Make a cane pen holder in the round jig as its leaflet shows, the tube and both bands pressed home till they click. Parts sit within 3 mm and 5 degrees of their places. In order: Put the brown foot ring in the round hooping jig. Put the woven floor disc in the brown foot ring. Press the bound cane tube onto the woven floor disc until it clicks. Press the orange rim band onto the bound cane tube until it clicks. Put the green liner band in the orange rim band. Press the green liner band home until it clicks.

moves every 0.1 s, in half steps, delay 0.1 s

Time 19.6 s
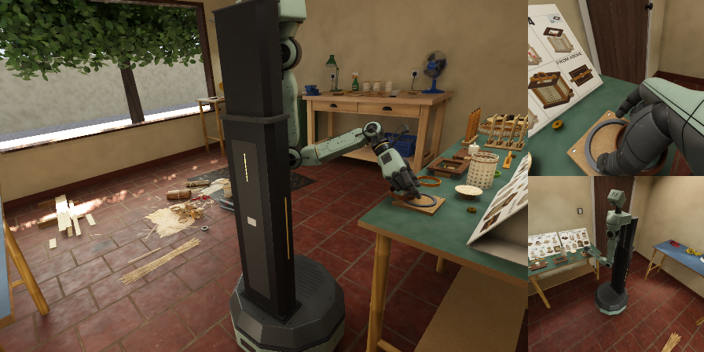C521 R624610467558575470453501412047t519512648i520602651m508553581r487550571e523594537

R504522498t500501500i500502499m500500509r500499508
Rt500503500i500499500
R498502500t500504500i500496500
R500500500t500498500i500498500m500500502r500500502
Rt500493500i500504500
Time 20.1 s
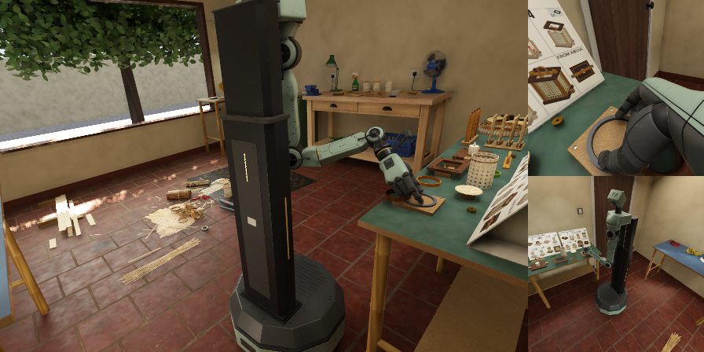C521 R626613466558575469453500412040t519516648i520598650m508553589r487549579e524594537

R500498500t500489500i500509500
Rt500488500i500511500
R500498500t500488500i500511500
Rt500490500i500509500
hold
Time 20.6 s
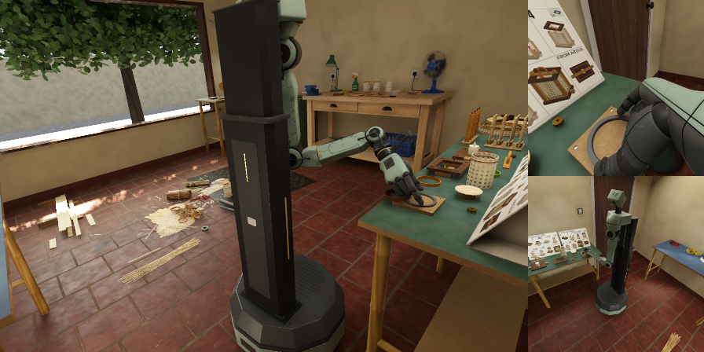C521 R626613466558575469453500412064t519500649i520613650m508552590r487548580e524594537

hold
R498488502500502500500
R496468502500504498500
R483464512500510496500
R465476524499518494500
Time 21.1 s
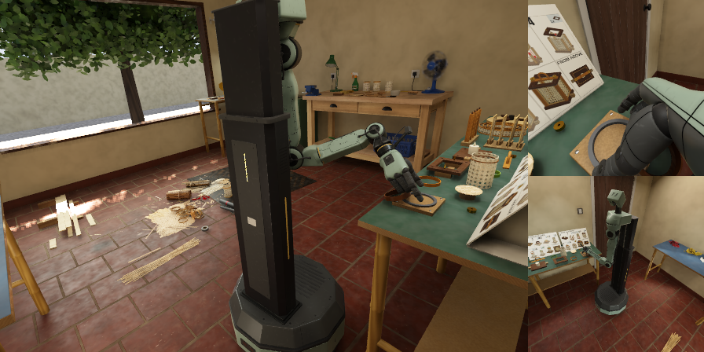C521 R625608466558575467451500413070t519496649i520616650m508552590r487548580e525594536

R455490531499524490500
R455502531499526490500
R457506531499526490500
R455508531499526492500
R457508531497522492500
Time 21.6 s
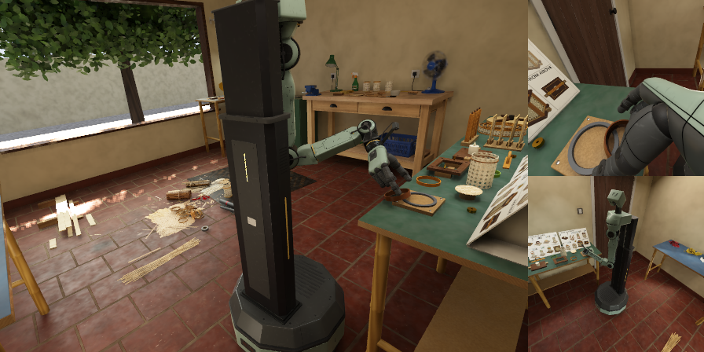C521 R613607474556569453433505426070t519496649i520616650m508552590r487548580e519594538

R459508529497518494500
R470506520500514496500
R487502508
hold
hold
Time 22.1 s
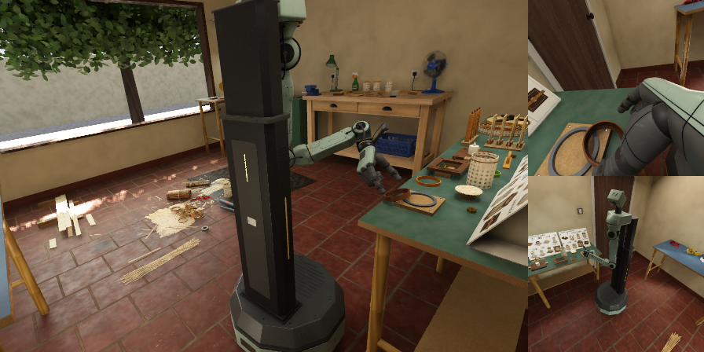C521 R605608479552566446424507435070t519496649i520616650m508552590r487548580e514593538

R507510495494500499500t500503500i500498500
R513518488487500495500t500504501i500496501
R515526488483500492500t500517502i500484502m500500497r500500498
R515530488481500490500t500501500i500498500m500500501r500500501
R511526491485500492500t500509500i500492500m500500499r500500499
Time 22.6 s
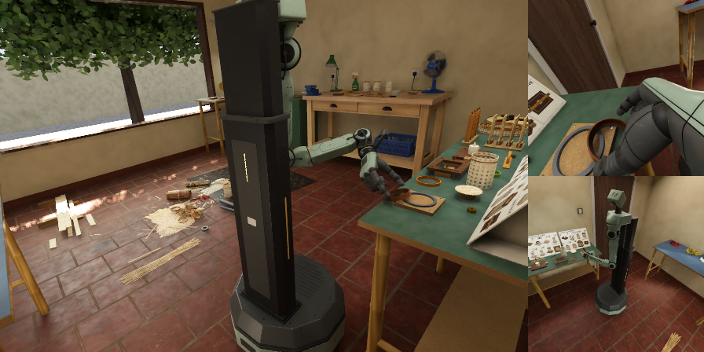C521 R608612477555558439424503435055t519506650i520606652m508553588r487548579e514593538

R506518495491500493500t501513500i501488500m500500497r500500497
Rt501511500i501490500
R500504500t499507500i500494500m500500496r500500496
Rt499504500i500497500m500500496r500500497
Rt499502500i500499500m500500496r500500497
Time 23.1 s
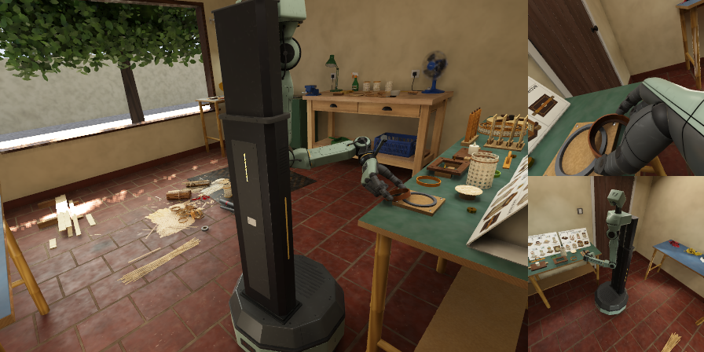C521 R609615476557552436424502435055t520506649i520607651m508553584r487549574e513593538

Rt499501500m500500496r500501497
R500500498500502500500
R498500496t499502500i500497500r500501498
Rt499503500r500501499
R500500498
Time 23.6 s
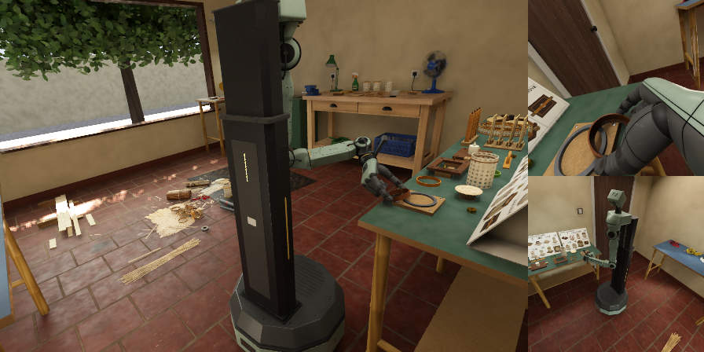C521 R609615475556552436424502435056t520505649i520607651m508553580r487550571e513593538

Rt500504500
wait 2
R504482500504500504500i499496500
R512464497509500509500
R529466489516500516500
R548478482523500522500
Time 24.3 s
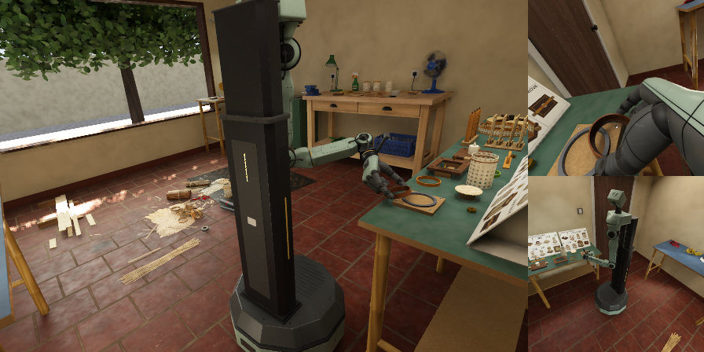C521 R611611475554558438424502435055t520506649i519607650m508553580r487550571e519594538

R558488477525500525500
R555494474525500525500
R543500473520500520500
R529504475514500513500
R514502484507500507500
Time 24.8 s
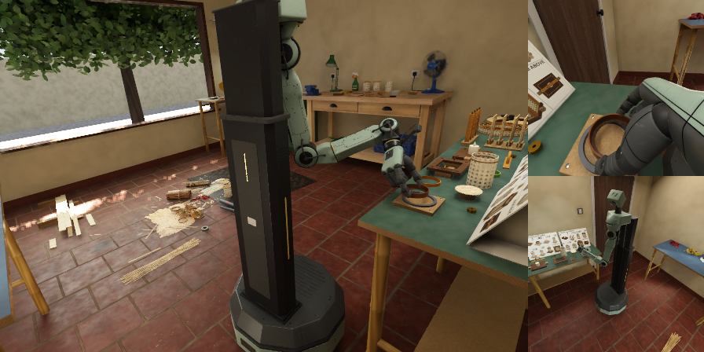C521 R624610468540579453424500435055t520505649i519607650m508553580r487550571e542591533

hold
hold
R502508500498500498500
R504518498498500496500
R502518498
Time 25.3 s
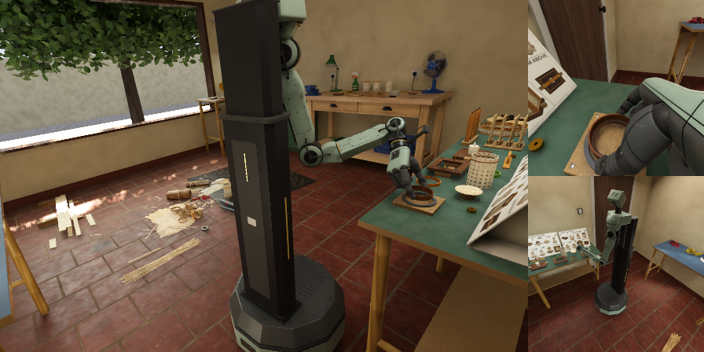C521 R625611467538580454424499435055t520505649i519607650m508553580r487550571e543591533

R500514498
R498508500500500498500
hold
hold
hold
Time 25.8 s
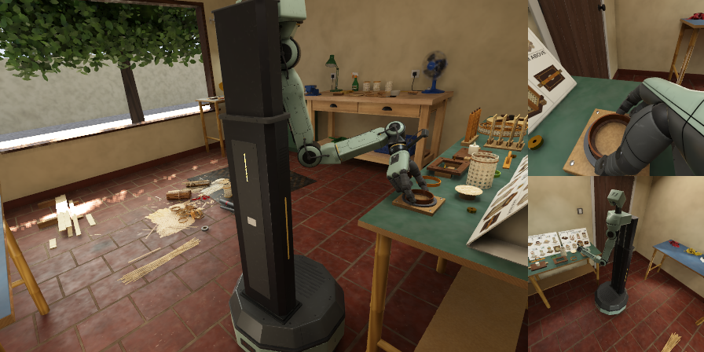C521 R625613467540579453424500435055t520505649i519607650m508553580r487550571e542591533

R500502500t500502500i501498500
R500502500500500500500t500499500i500499500
Ri500501500
R500502500
Rt500499500i499502500
Ri500502500
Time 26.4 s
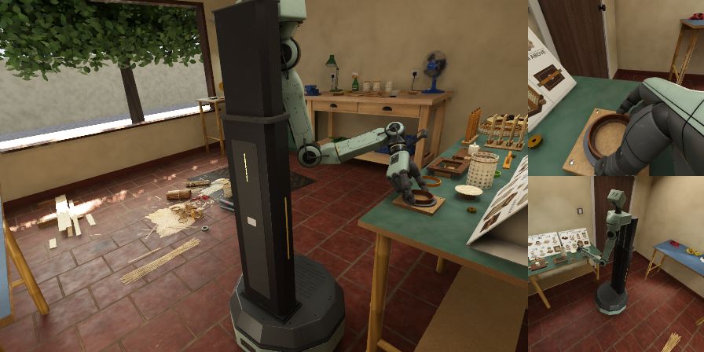C521 R625614467539579453424500435057t519504649i519608650m508553580r487550571e542591533

R500496500t500495500i500505500m500500501
R500490500t500493500i500507500m500500505r500499504
R500478500m500500507r500499506
R500472500m500500507r500499506
R500480500r500499505
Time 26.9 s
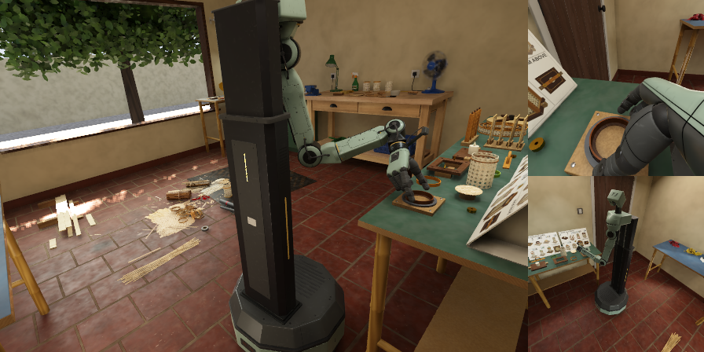C521 R625611467540579454424500435068t519497649i519616650m508552586r487549575e542591533

Rm500500503
hold
Rr500500501
R502498500i500499500
R510482501500496500500t500504500i500496500
R523468503498490500500t500507500i500492500
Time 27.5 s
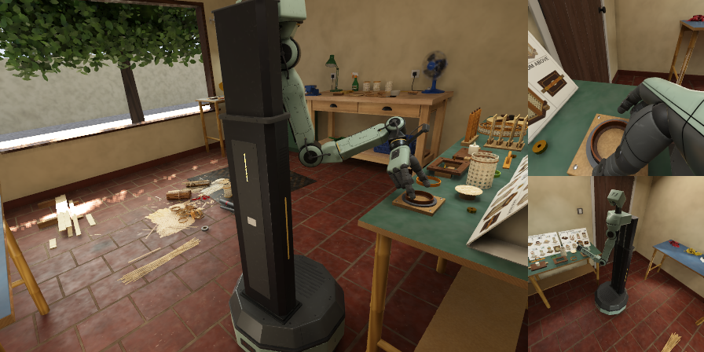C521 R625608467540579454424500435068t519496649i519615650m508552589r487548580e543591533

R545474505498480498500t500510500i500490500
R563490507498470496500t500502500i500498500
R565500509498466496500t500515500i501485500m500500498r500500498
R563504507495464494500t500500499i500499500m500500501r499500500
R561506507497464494500t500501499i500499499m500500501r500500501
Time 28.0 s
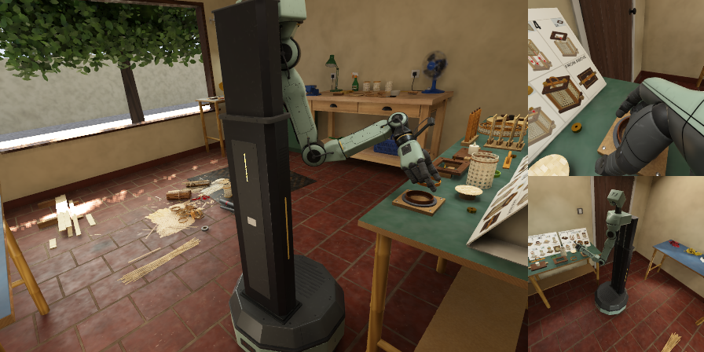C521 R640604469551577463442500419047t519510649i520600650m508552589r487548579e546590533

R559508507497464494500t500497500m500500501r500500501
R561508505497464494500i500501500
R563508505497466494500t500501500
R561506507499472494500
R553506506499478494500
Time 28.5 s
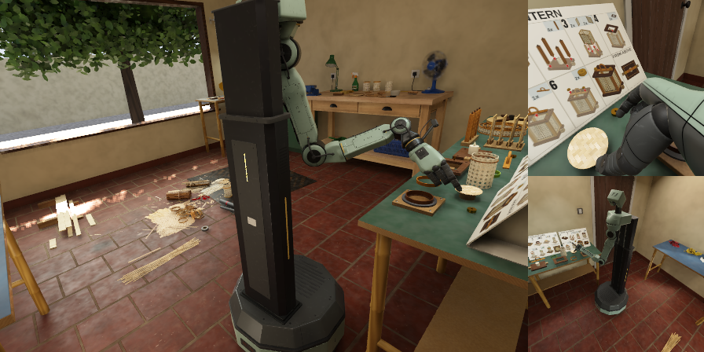C521 R658606471564574480470499404050t519509649i519604650m508552590r486548580e547590532

R530504503500486496500
hold
hold
R500500502
R504502500t500502500i500499500
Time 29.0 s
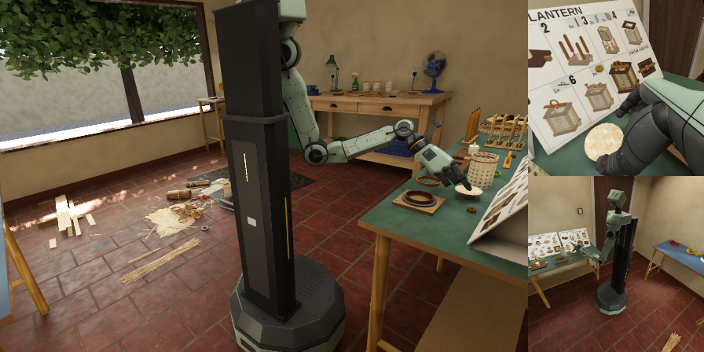C521 R664607471567573485478500402050t519509649i519603650m508552590r486548580e549590531

R516508496t500505500i500496500
R527514493t500505500
R525518493t500505500i500496500
R516522496500502500500t500505500i500496500
R506516497i500496500
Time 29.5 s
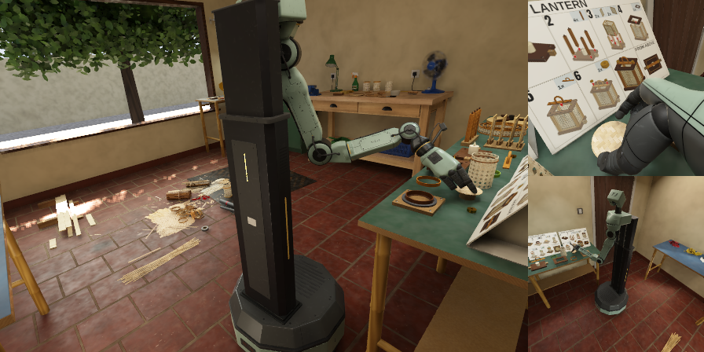C521 R669610470567573485478500402042t520514649i519599650m508552590r486548580e552588530

R502504500500500500500t500504500i500495500
Rt500504500i500495500
Ri500495500
Rt500504500i500495500
Ri500495500
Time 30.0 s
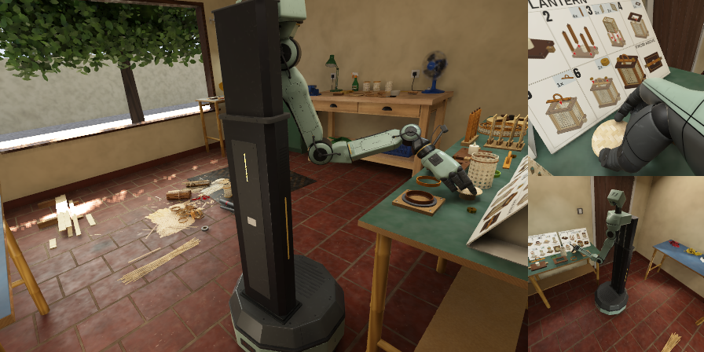C521 R669611470566573485478500402034t520519649i520592650m508552590r486548580e553588530

Rt500502500i500497500
Rt500504499i501495499m500500497r500500497
R498498500m500499496r500500496
R490484499m500500496
R478468499500502502500m500500496r500500497
R449470498501508506500t500505500m500500496r500500497
R423478497503512510500m500500496r500500497
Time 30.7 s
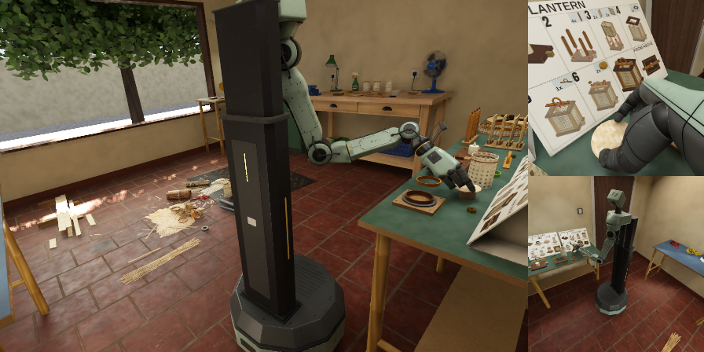C521 R666607470565574484476500403034t520519648i520592650m508552584r487548575e550589530

R411486498504514514500
R409490496504514516500m500501498r500501498
R409494496506516515500
R409496496506518515500
R409496494506516515500
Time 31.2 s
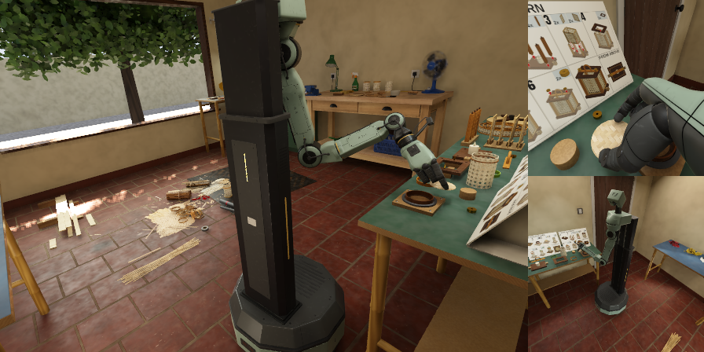C521 R643604469555581480465500406035t520519649i520592650m508553580r486549572e542591532

R413496494506514513500
R427502496503512512500
R447506498503508508500
R472506499
hold
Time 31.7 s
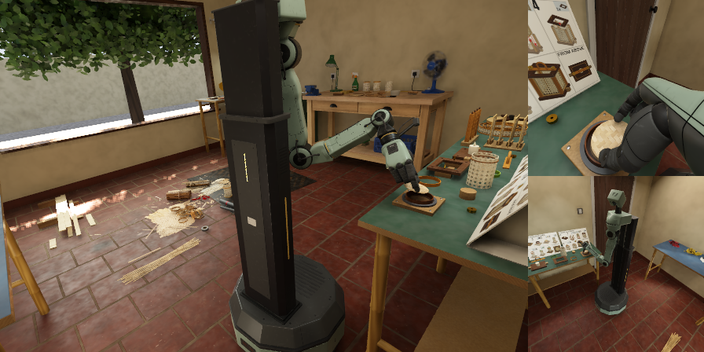C521 R621604468544587478454500411035t520519649i520592650m508553580r486549572e532593534

hold
hold
R509502495500500502500
R519506490
R523514487500502502500
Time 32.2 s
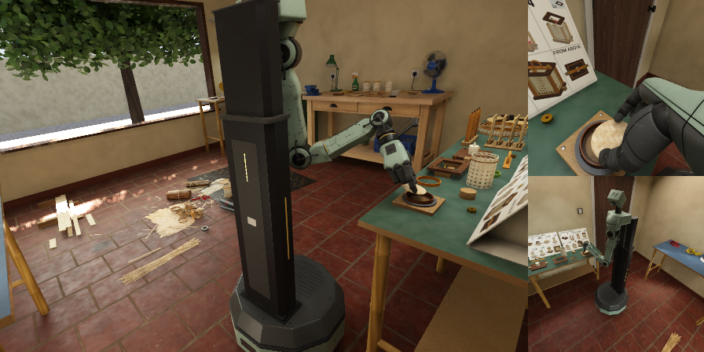C521 R621605468543588478454500411035t520519649i520592650m508553580r486549571e533593534

R521520490500502502500
R511520495500500502500
R502514498
R500506500
R500502500
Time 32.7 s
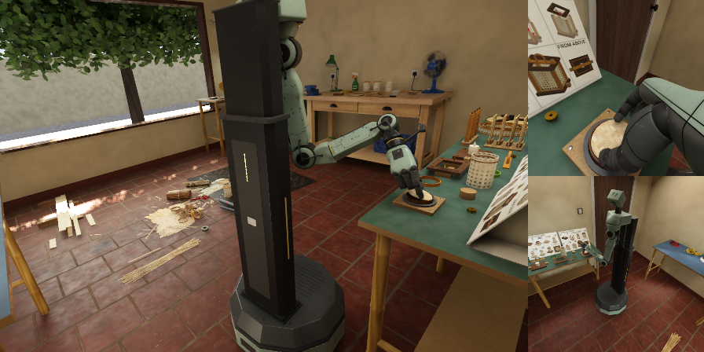C521 R625609465541588478453500412035t520519649i520592650m508553580r486549571e536592532

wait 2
Rr500501500
R500502500t500503500i500498500m500500502r500500502
R500502500t500499500i499502500m500499506r500499505
Rt500496500i499505500m500500507r500499507
Ri500506500m500500507r500499506
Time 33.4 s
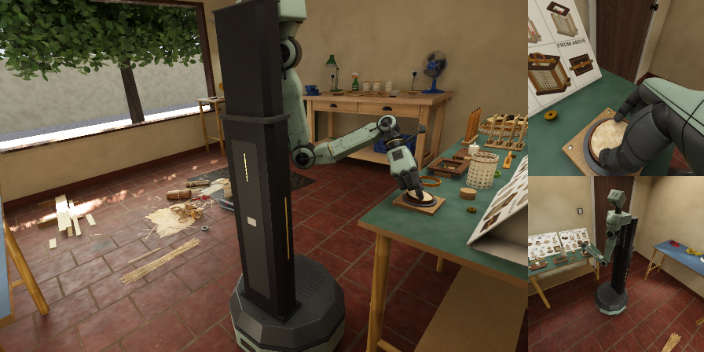C521 R625610465541588478453500412035t520519649i520592650m508552584r487549575e536592532

Ri500504500
R500494500
R500488500
hold
hold
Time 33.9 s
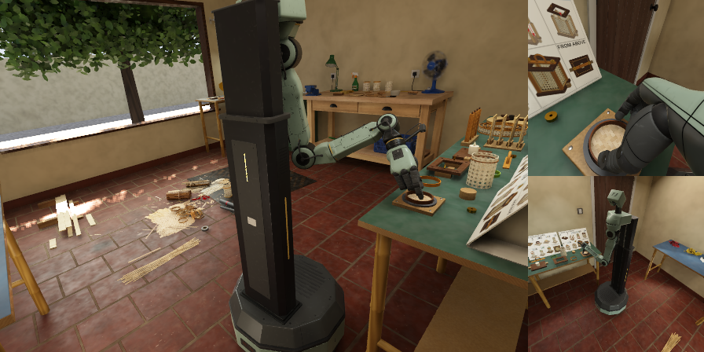C521 R625609465541588478453500412041t520515649i519597650m508553589r487548580e537592532

hold
R513484507t500497500i500503500
R528468513500498498500t500494500i500506500
R553466522498492496500
R572470532497488494500
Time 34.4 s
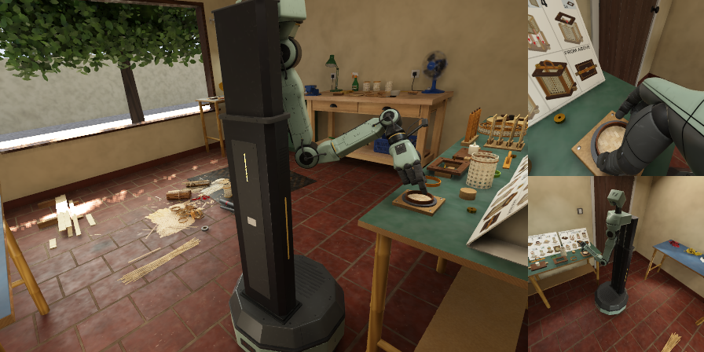C521 R632603468543587478456500410048t520510649i519602650m508553589r487548580e542591531

R581472537497486492500
R583474537497484490500
R583474537497484488500
R583474537497482488500
R582474535497482488500
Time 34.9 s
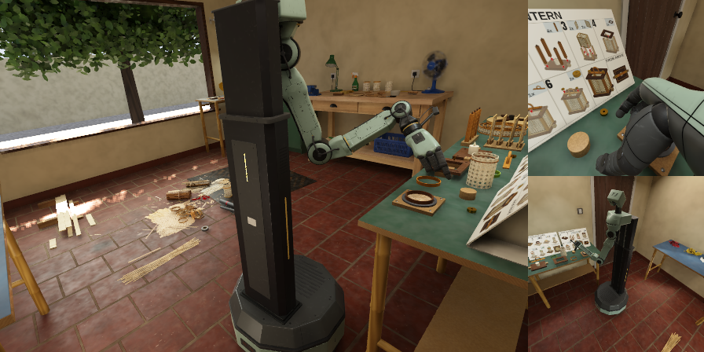C521 R653596477552583482467500405049t520509649i519603650m508553589r487548580e552589532

R582474535498482486500
R583474537498482486500
R580474535499482488500
R581474537499484488500
R580476535499486490500
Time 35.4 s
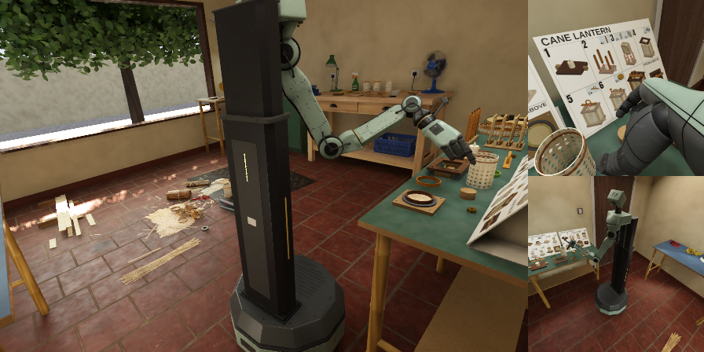C521 R679588489564576490485500401049t520509649i519603650m508553589r487548580e566583533

R568480529499488492500
R551484522501492494500
R525490511
hold
R500500500
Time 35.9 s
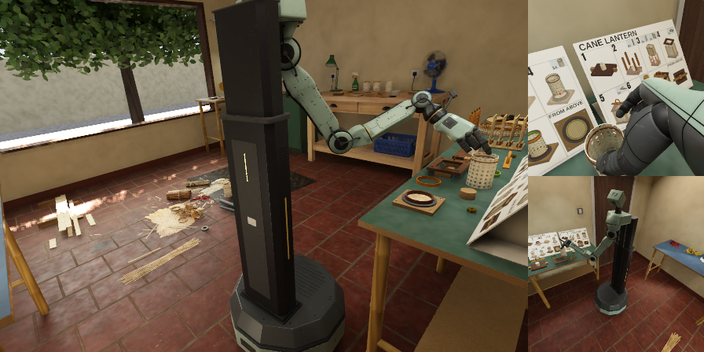C521 R691585494568573494491500400049t520509649i519603650m508553589r487548580e573579534

hold
R502502500t500502500i500498500
R516508498t500506500i500495500
R528514495498498498500
R526522495t500505500i500495500
R516526498t500504500i500495500
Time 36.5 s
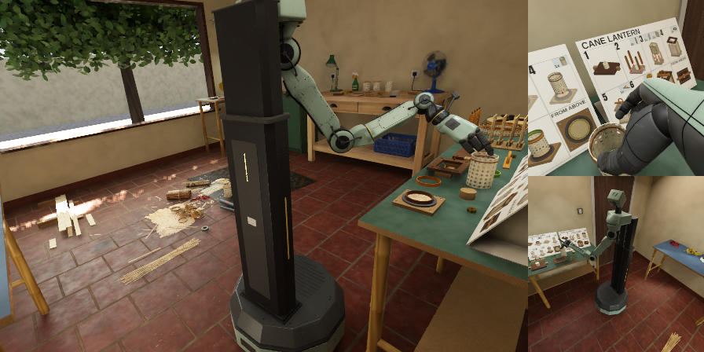C521 R694586493568573494491500400043t520514649i519599650m508553589r487548580e575578534

R506516499t500504500i500495500
Rt500504500i500495500
Rt500504500i500495500
Rt500504500i500500499
Rt500502500i500497500
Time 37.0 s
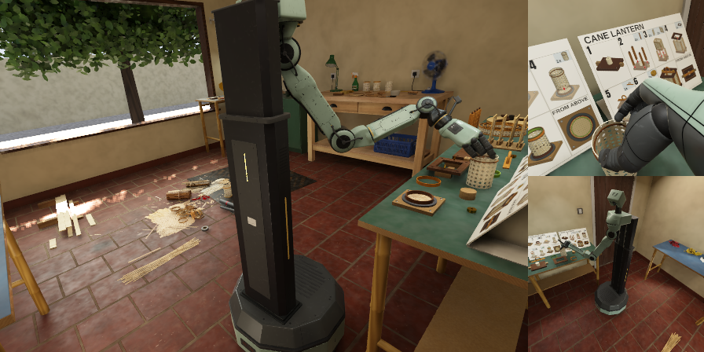C521 R696590493568573494492500400035t520518649i519593650m508553589r487548580e575578533

Rt500506499i501493499m500500497r500500497
Rt500508499i501490499m500500496r500500496
hold
R500496500m500500496r500500496
R498476500m500500496
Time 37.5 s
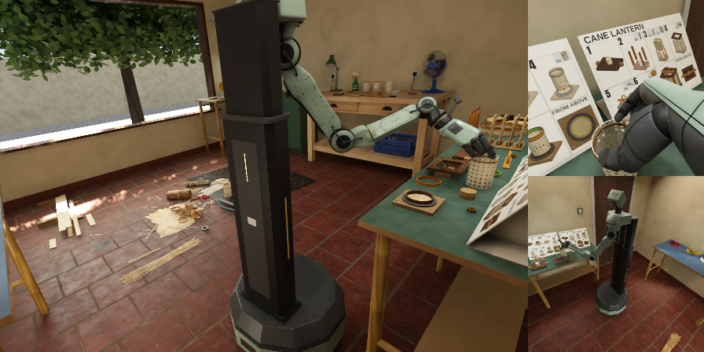C521 R696590493568573494492500400035t520518649i520593650m508553586r487548576e575578533

R490452497500502500500m500500496r500500497
R458450485500506500500m500500496r500501497
R424460470500508500500
R407476464500510500500m500500496r500501497
R403490465500510500500
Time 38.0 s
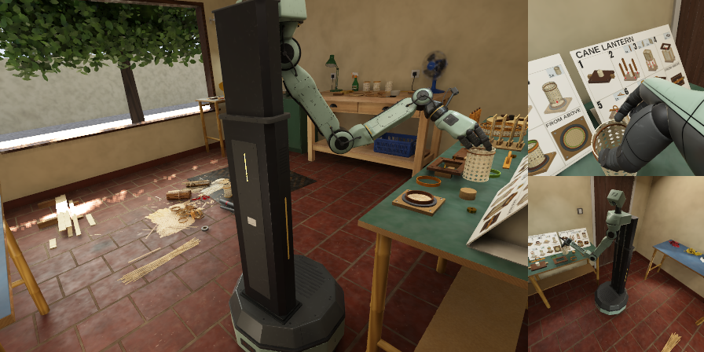C521 R687580489568573491488500401036t520518649i520593650m508553580r487549571e572580533

R401498463500510500500m500501497r500501498
R401498463500512502500
R401498463500514502500r500502498
R401498463500512500500
R401498463500512500500
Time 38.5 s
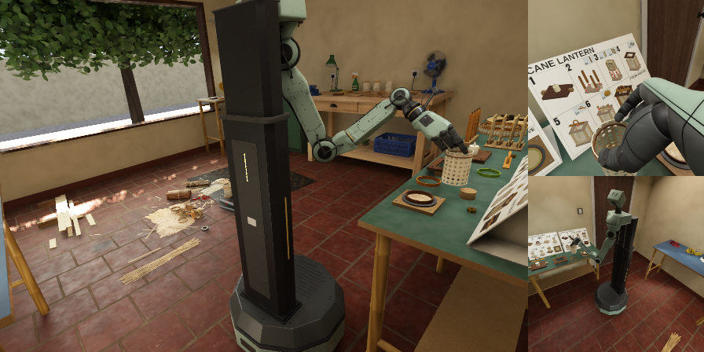C521 R657578478567573484477500403036t520518649i520593650m508554576r487551568e551589531

R401498463500512502500
R401498463498512502500
R405500464498510500500
R420506471500508500500
R439508477500506502500
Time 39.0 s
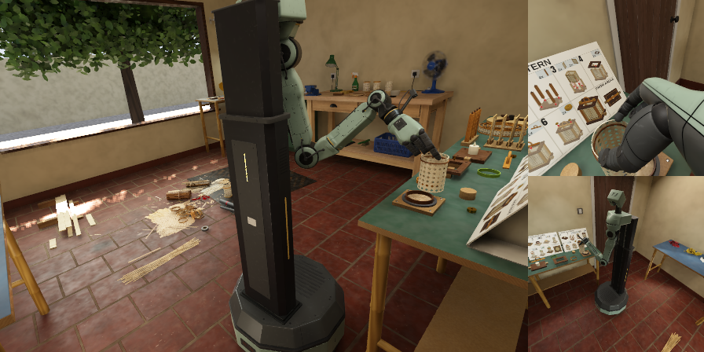C521 R630578468565573478468500405036t520518649i520593650m508554576r487552567e535593533

R468506488
R492504497
hold
hold
R508506497501502508500
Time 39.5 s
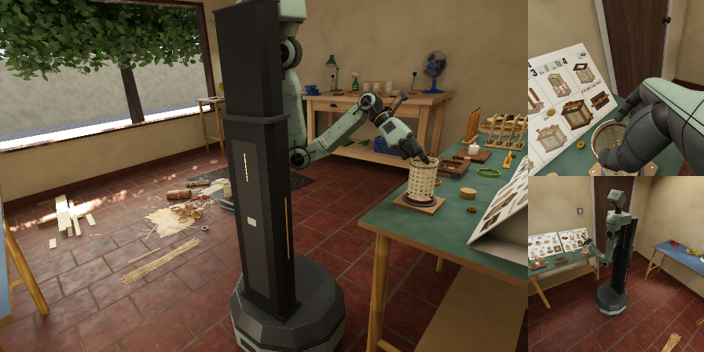C521 R624579466564573477466500406036t520518649i520593650m508554576r487552567e532593533

R513512494504502514500
R511514495503500510500
R504512498
R496508500500500498500
R494508503500500496500
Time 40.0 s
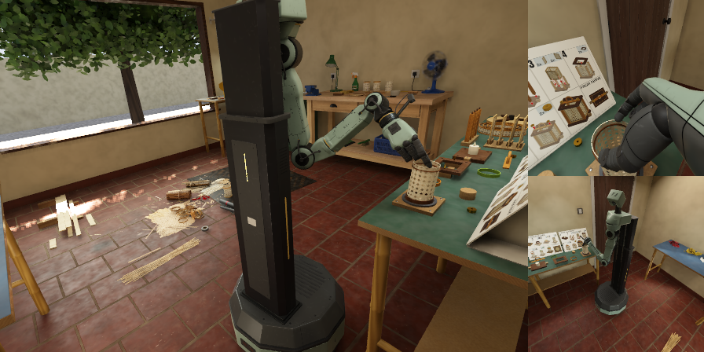C521 R626582465559578478465499406036t520518649i520593650m508554576r487552567e536592532

R492512503497500492500
R490516503495500489500
R490516503
R494514503
R500518502
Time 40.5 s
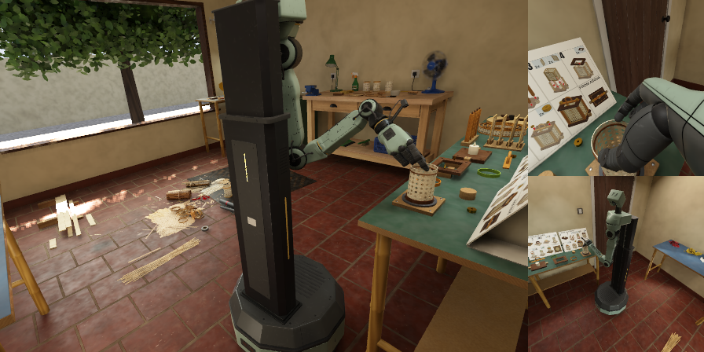C521 R624585466564573476465499406036t521518649i520593650m508554576r487552567e528593535

R502522500
R502526500
R502526502
hold
R504522500
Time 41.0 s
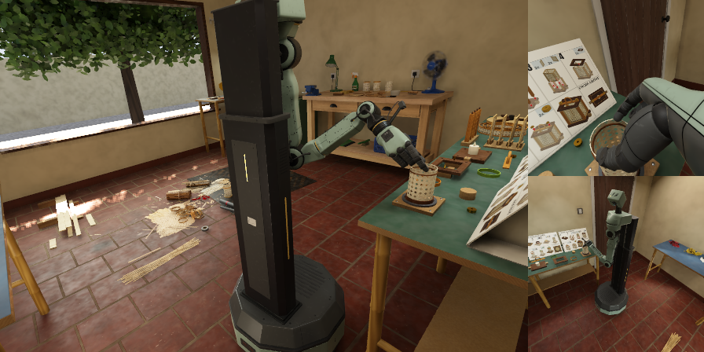C521 R624586466565572475465498406036t524518649i521593650m508554576r487552567e526593536

R504510500
R504498500
R504496500
hold
hold
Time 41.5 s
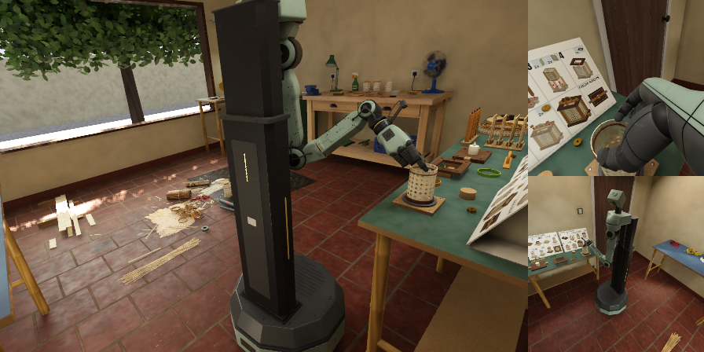C521 R624585466564573475465499406036t522518649i520593650m508554576r487552567e528594535

hold
R502498500
Rt499504499i501496500m500500503r500499503
R500498500t499495500i500506501m500500507r500497507
Rt499489500i500512500m500497510r500499509
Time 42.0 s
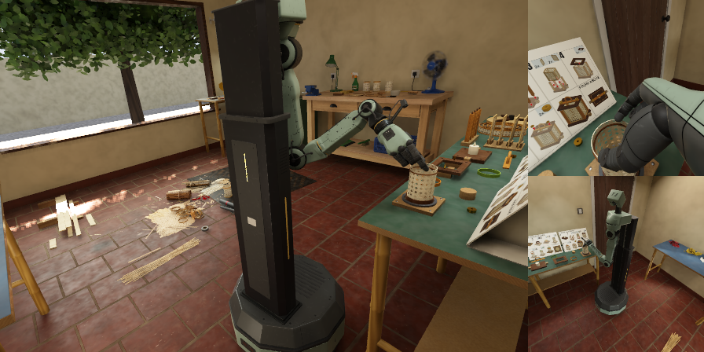C521 R624585466564573476465499406036t520518649i520593650m508554577r487551568e528593535

Rt499487500i499513500m500499509r500499507
R500498500t500492500m500500507r500499506
R500494500
R500486502
R505472509
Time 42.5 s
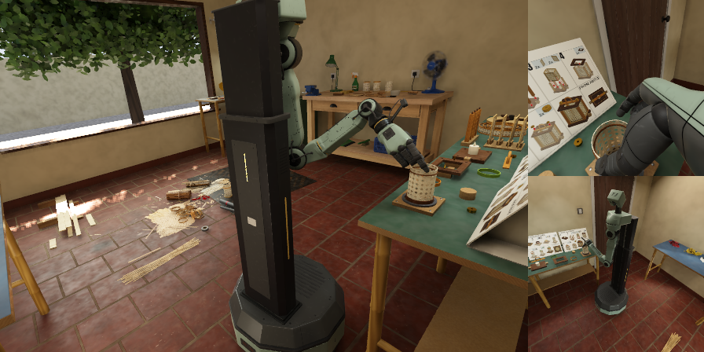C521 R624584466564573476465499406054t520506649i519606650m508553590r487548579e529593535

R515464522500498500500
R532478553500494500500
R549496577502490502500
R556508588502488502500
R556514588500488502500
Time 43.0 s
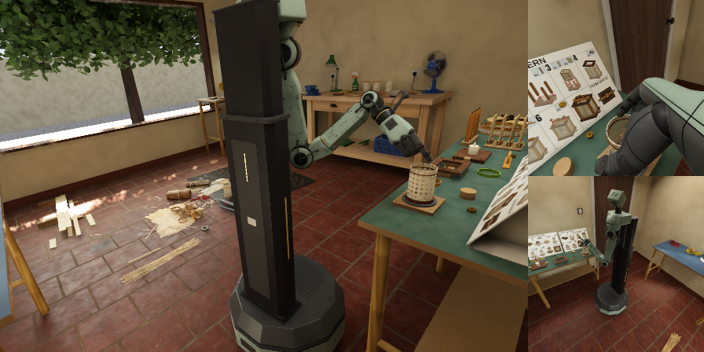C521 R631578477564573478469499405054t520506649i519606650m508553590r487548580e535593534

R556520588502486502500
R554530584502484502500
R547548573502484502500
R537570562502486500500
R525590539502486500500
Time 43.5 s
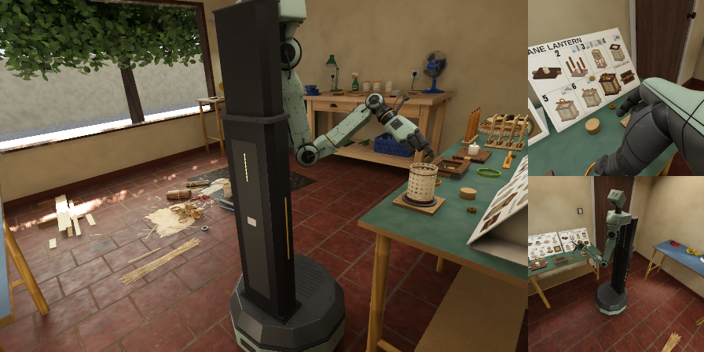C521 R646586500565575487481499402054t520506649i519606650m508553590r487548580e539592538

R512598519502488502500
R502588504502490502500
R498570498
R498540498
R498514500500498500500
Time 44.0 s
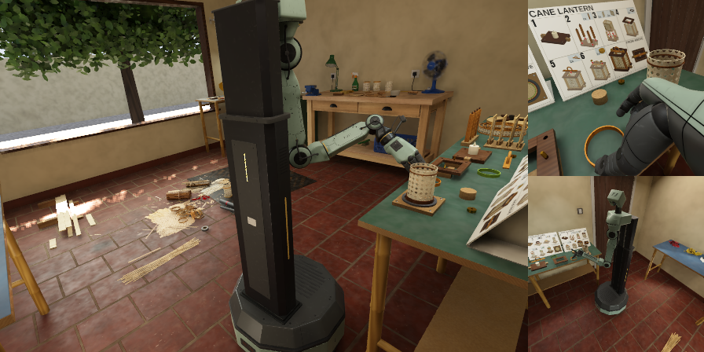C521 R650610506565576493490500401054t520506649i519606650m508553590r487548580e529593538

hold
hold
R516508496t500502500i501499500
R532516494t500505500i501496500
R528522495i500496500
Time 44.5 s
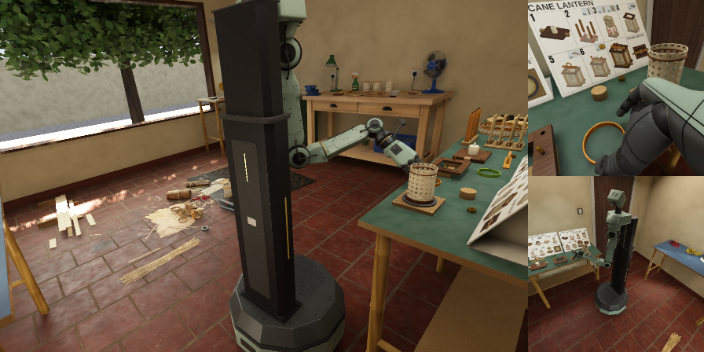C521 R651612506565576494491500400054t520506649i519606650m508553590r487548580e530593538

R516524496502500498500t500504500i500495500
R506514499t500504500i500495500
R500504500500500500500t500504500i500496500
Rt500504500i500495500
Rt500504500i500495500
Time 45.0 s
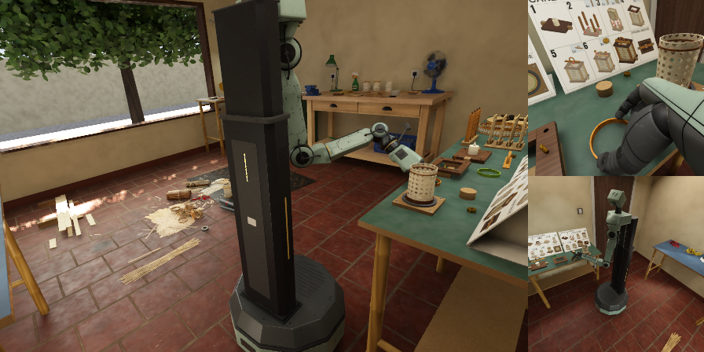C521 R655616505566575494491501400044t520513649i520599650m508553590r487548580e533593538

Rt500504500i500495500
Rt500504500i500495500
Rt500502500i500498500
Rt500505499i500495499m500500497r500500497
R500496500m500499496r500500496
R500476500
R500450500500502500500t500505500m500500496r500500497
